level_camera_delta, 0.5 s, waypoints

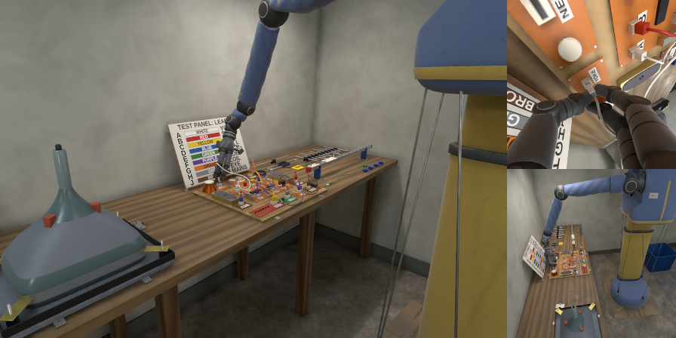R -157 445 1366, -24 84 -49, 33 -40 -85, 0, tips 0 -9 175, 15 13 178, -15 1 174. Base. Camera 1232, 0 29 96, 100 0 0

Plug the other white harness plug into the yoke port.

R497505498t500523487i500477489m500490494 B500500500
